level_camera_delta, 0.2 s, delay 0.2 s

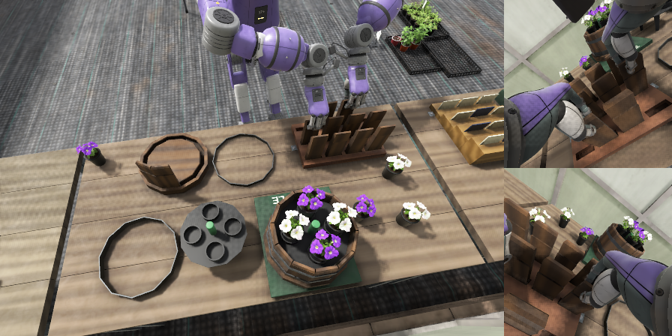R 206 698 599, 0 100 0, 15 0 -99, 7, tips 15 35 124, 21 57 125, 4 57 125, -13 56 122. L 334 697 690, 0 100 0, -16 0 99, 7, tips 15 -34 124, 21 -56 125, 4 -56 125, -13 -55 122. Base. Camera 838, -2 86 51, 100 3 0

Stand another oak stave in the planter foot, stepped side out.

R500494499500500500493t502518493i500490496m500495498r501495498 L500494500500500500493t502483494i499511496m500505498r501504498 B500500500
